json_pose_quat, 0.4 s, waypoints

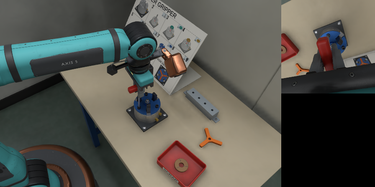R 551 -33 179, 0 0 -100, -4 100 0, 17. Camera 324 -507 840, 27 55 -79, 90 -44 0
{"arm": {"position": [0.551, -0.033, 0.179], "rotation": [0.000, -0.018, 1.000, -0.002], "gripper": 0.017}}

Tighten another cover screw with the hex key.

{"arm": {"position": [0.550, -0.034, 0.180], "rotation": [0.003, -0.486, 0.874, 0.001], "gripper": 0.000}}
